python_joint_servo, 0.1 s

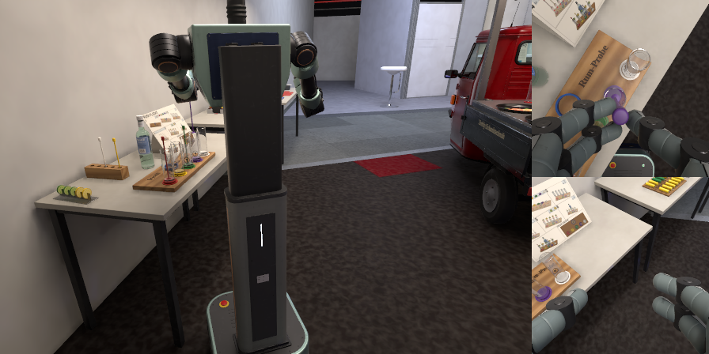R joints 31 24 127 34 -103 99, 580 -261 1297, 75 18 -64, 23 -97 0, 57, tips 0 -38 145, 12 37 146, -12 36 146. L joints 56 -11 69 -6 -107 95, 695 140 1194, 30 -4 -95, -1 -100 4, 4, tips 0 13 145, 12 -12 147, -12 -5 146. Torso joints 867. Base. Camera -1095 251 1430, 89 -26 -38, -29 -96 -2
right.servo_j([0.542, 0.422, 2.211, 0.590, -1.790, 1.722])
right.gripper.move(0.057)
right.move_thumb(0.000, -0.038, 0.145)
right.move_index(0.012, 0.037, 0.146)
right.move_middle(-0.012, 0.036, 0.146)
left.servo_j([0.969, -0.189, 1.207, -0.109, -1.872, 1.662])
left.gripper.move(0.004)
left.move_thumb(0.000, 0.013, 0.145)
left.move_index(0.012, -0.012, 0.147)
left.move_middle(-0.012, -0.005, 0.146)
torso.move(0.867)
base.move(0.000, 0.000, 0.000)

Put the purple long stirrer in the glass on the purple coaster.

right.servo_j([0.542, 0.420, 2.210, 0.589, -1.791, 1.721])
right.gripper.move(0.058)
right.move_middle(-0.012, 0.037, 0.146)
left.servo_j([0.935, -0.188, 1.200, -0.111, -1.832, 1.661])
left.gripper.move(0.000)
left.move_thumb(0.000, 0.011, 0.145)
left.move_index(0.012, -0.008, 0.145)
